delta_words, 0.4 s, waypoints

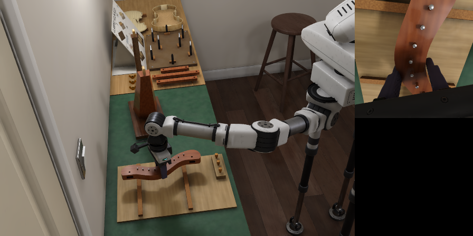R -132 1081 1065, 0 100 -1, -42 1 91, 42. Camera 1166, -4 62 79, 100 7 0

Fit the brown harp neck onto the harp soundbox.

R right 20 up 98 away 85 tipaway 13 ccw 16 tipleft 16 close 10
